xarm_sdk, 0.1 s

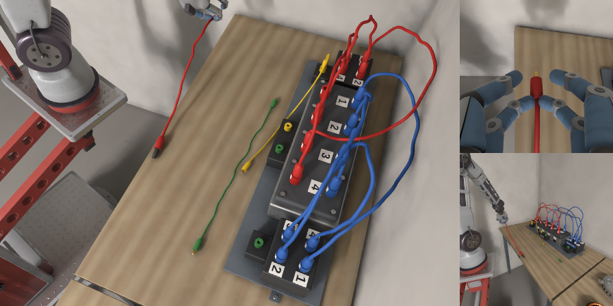R 715 -202 162, 62 -6 -78, 27 -92 28, 33, tips 18 -24 146, 18 24 147, -18 10 144, -18 -10 144. Base. Camera 30 -827 852, 41 34 -85, 64 -77 1
arm.set_servo_cartesian([715.5, -201.8, 162.3, 160.4, -33.6, 27.3])
arm.set_gripper_position(221)
arm.move_thumb(18.4, -24.4, 146.5)
arm.move_index(18.4, 24.4, 146.8)
arm.move_middle(-18.4, 9.8, 144.3)
arm.move_ring(-18.4, -9.9, 144.4)
base.move(0.0, 0.0, 0.0)

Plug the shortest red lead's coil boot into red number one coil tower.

arm.set_servo_cartesian([724.8, -214.5, 178.2, 157.5, -28.8, 28.2])
arm.set_gripper_position(220)
arm.move_thumb(18.4, -24.0, 146.4)
arm.move_index(18.4, 24.8, 146.7)
arm.move_middle(-18.4, -8.9, 134.5)
arm.move_ring(-18.4, 8.9, 134.5)
base.move(-0.1, 0.0, 0.0)
